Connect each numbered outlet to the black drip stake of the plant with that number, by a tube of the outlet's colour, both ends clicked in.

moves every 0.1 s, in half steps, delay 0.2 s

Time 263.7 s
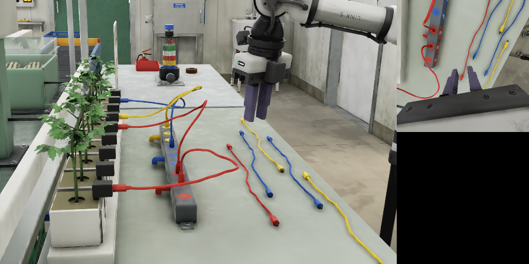C516 R528561481488599512570500572023e624520473

R519510481511418524500
R520512478508418523500e579526494
R520514478503418523500
R520514478501418522500
R523516479498418522500
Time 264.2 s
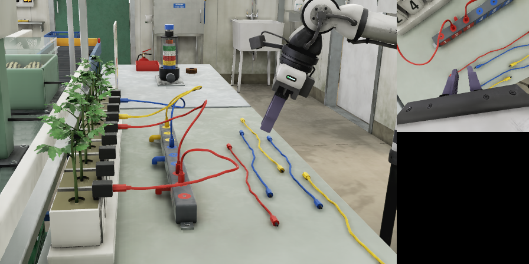C516 R533564476461592501503501600023e644526471

R522518477494416519500
R522520477491416516500e507498501
R520522478490416515500
R519524481489416513500
R517528482487414509500
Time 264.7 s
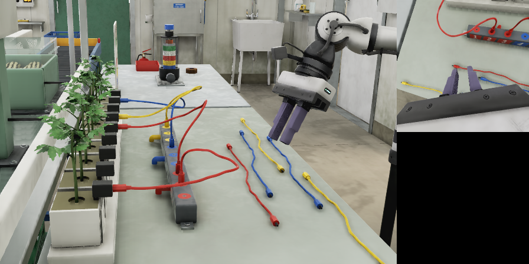C516 R538568471457584467440501580023e651525472

R516532483488414507500
R510548485490416503500
R505572493494416501500e394514509
R496588497496428500500e393496516
R487590498498450501500e418504517
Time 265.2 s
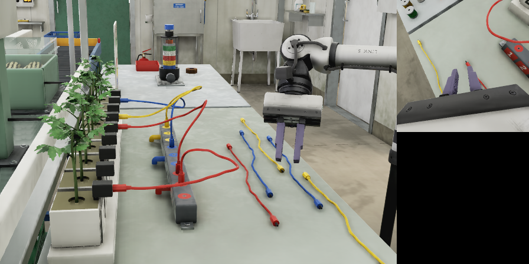C516 R542580467494577437400501510023e629528472

R479574495500474500500
R471552497500490500500
R471526497
R481512499
R490504498
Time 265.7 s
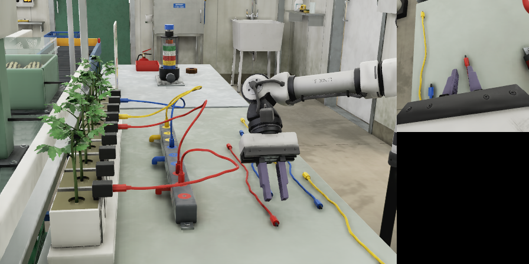C516 R536597466510576436401501486023e614532475

R495502498
hold
hold
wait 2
R501500493
R501502486
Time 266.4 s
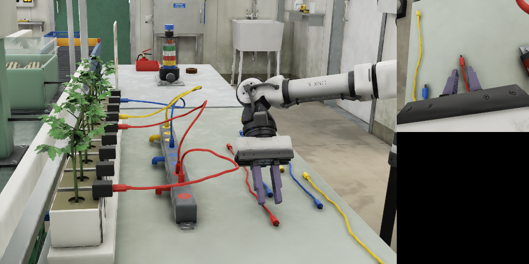C516 R535597466510576436401501486023e613532476

R506506477503502501500
R505510472
R505516475500502500500
R502522483
R503522489
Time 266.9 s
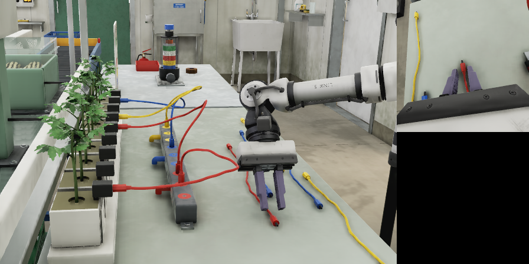C516 R536599461509577437401501487023e615532475

R502516495
R499510498
hold
hold
R500502500500500500478
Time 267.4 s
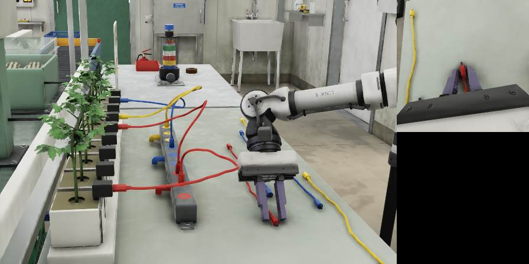C516 R536603459509576436401501487023e616534475

hold
hold
hold
hold
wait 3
R507484501502506499500
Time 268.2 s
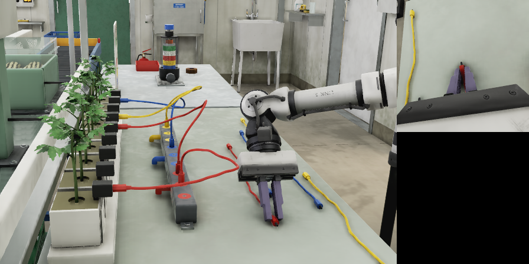C516 R536603459509576436401501487011e616534475

R517468507502514499500
R537456526500526500500
R550450546500538500500
R535426549500544500500
R511400542500546500500
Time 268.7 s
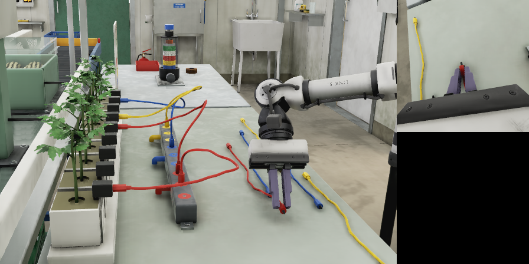C516 R542595464497577436400501505010e627528472

R486386533500544500500
R471384522500544500500
R455386513502542499500
R440394507502542499500
R422414503501546502500
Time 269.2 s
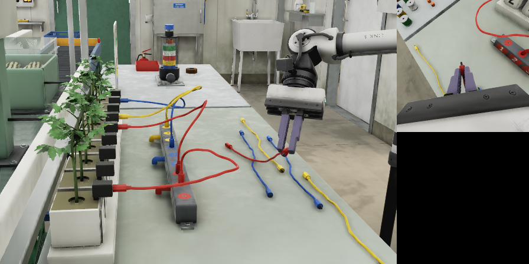C516 R539567471473577442410501543011e639512473

R406436503499552503500
R394468509499556503500
R387496513500558500500
R382512518500556500500
R382522518501552502500
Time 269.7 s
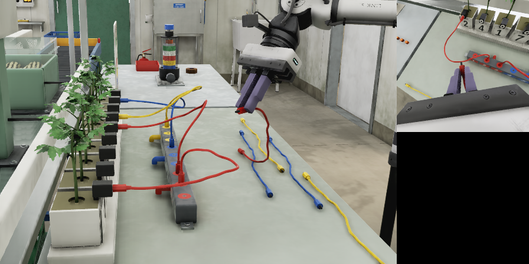C516 R514553473450577461439501579011e631511474

R388536519499548503500
R393554516499546503500
R404576515500540500500
R414588512500534500500
R422578508500522500500
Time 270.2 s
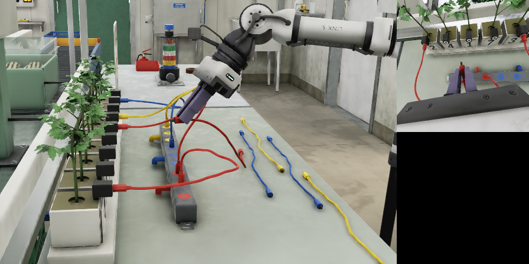C516 R486564478438577485477500597011e612524477

R430556501500510500500
R444534498
R461518496
R478510496
R488504499
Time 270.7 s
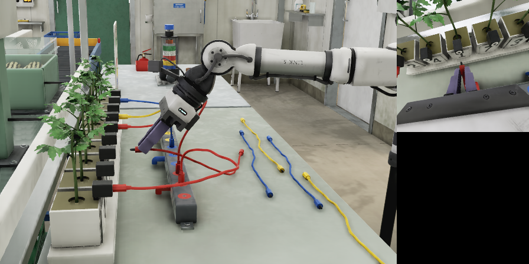C516 R471576478437578492488500599011e599532482

R496502500
hold
hold
R500500500
hold
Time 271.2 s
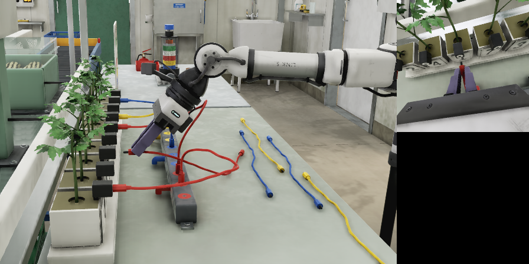C516 R468577478437578492487500599011e596532484

hold
hold
R495498498498500501500
R489498497
R487500498
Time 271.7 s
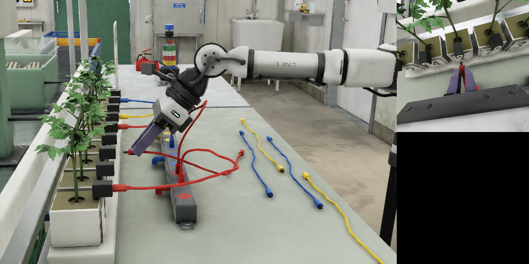C516 R468577478437578492487500599011e596532484

R487500498
R487500498
R488500499
R493500499
hold
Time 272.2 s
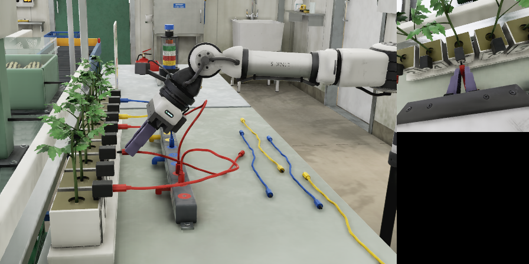C516 R465577477437577491487501599011e593533486

hold
R490500498
R483500498
R479500495
R475500495
R472500495
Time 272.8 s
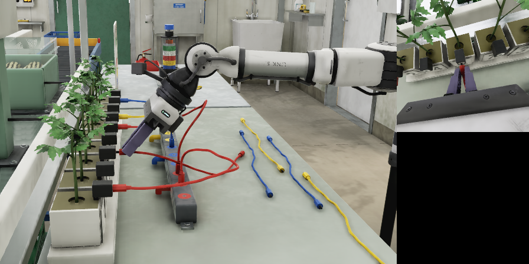C516 R464577477438578492487501599010e590533488

R472500495
hold
R482500496
R495500498
R506502499
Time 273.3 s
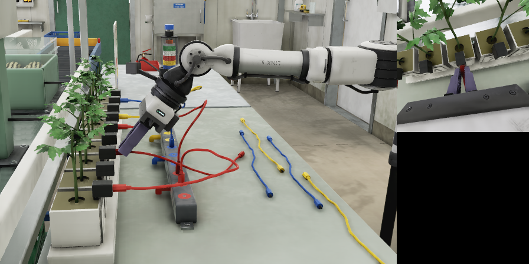C516 R462577477440579492488500599010e587532489

R509502500
hold
hold
R500498500500500500500
hold
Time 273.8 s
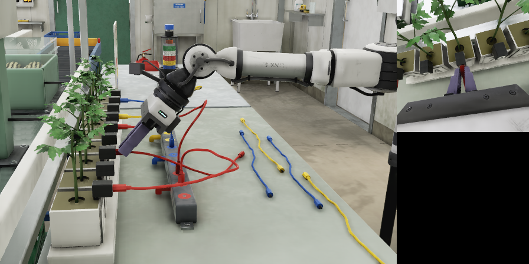C516 R462577477436577491487501599010e590533487

hold
hold
R500500500
hold
hold
hold
R500500500500500500515
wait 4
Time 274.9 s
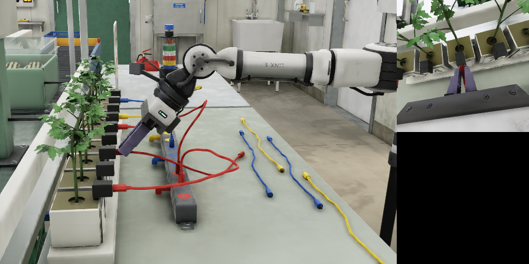C516 R462577477436577491487501599011e590533488

hold
hold
R510492502
R526480502502500499500
R542460502
R550442505501500497500
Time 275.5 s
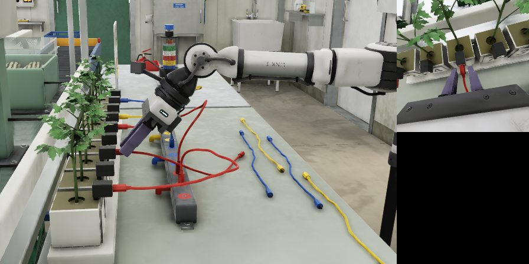C516 R463576477436577491487501599025e590533487

R556422506500500496500
R560404506501500493497
R571410514501506486500
R584434530504512478500
R585464552502530470500
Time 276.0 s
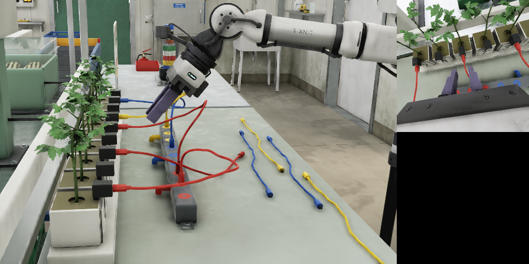C516 R480555479441580492488501599022e604520480

R574484571500550466500
R562496582497566465500
R552498585495572469500
R551500586493576474500
R551500586491578480500
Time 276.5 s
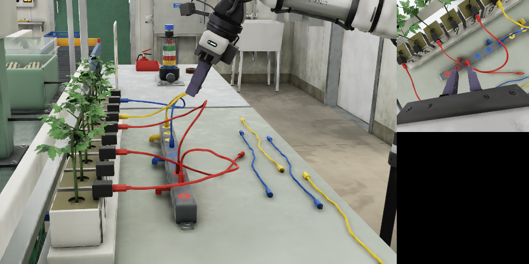C516 R498550496466593511532501595022e606514480

R554502589495576487500
R562508594501576497500
R568524593510574506500
R570538592522568511500
R566554589531562511500
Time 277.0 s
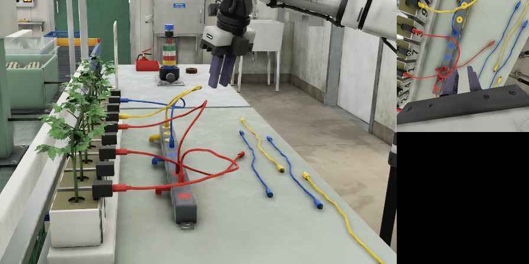C516 R512551517484596523581500559022e605515481

R564564586537560510500
R560576582539562509500
R553586574539562504500
R537600557530564500500
R518612533517568498500
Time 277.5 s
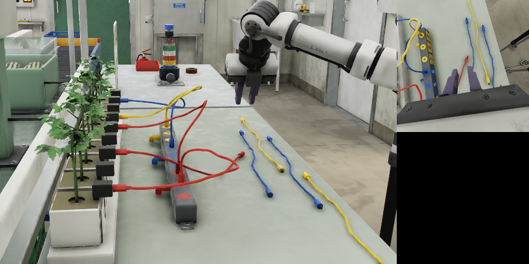C516 R528566539497584555600499506022e612538477

R501610515508558498500
R490596503504542498500
R480570497500524500500
R472544495
R475524495
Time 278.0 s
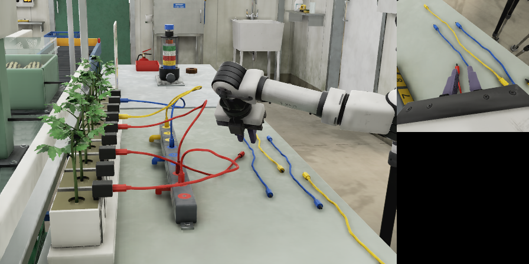C516 R530594545529576559590499457022e600557486

R482512496
R490504498
hold
hold
hold
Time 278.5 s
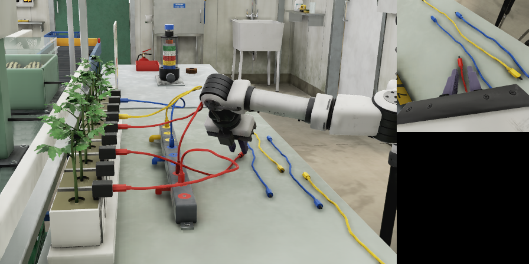C516 R526597545529576558590499457022e597558488

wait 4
R502500508
R504502516500498500500
R506508524
R507512526500498500500
R506520524
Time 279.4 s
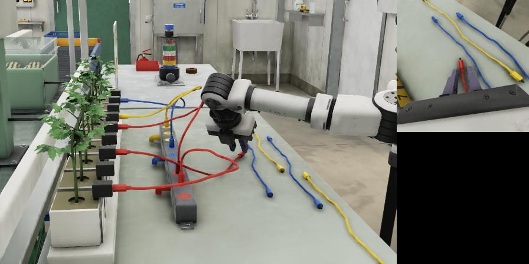C516 R527597547528576558590499457022e597558488

R505524518
R503522510
R502516504
hold
hold
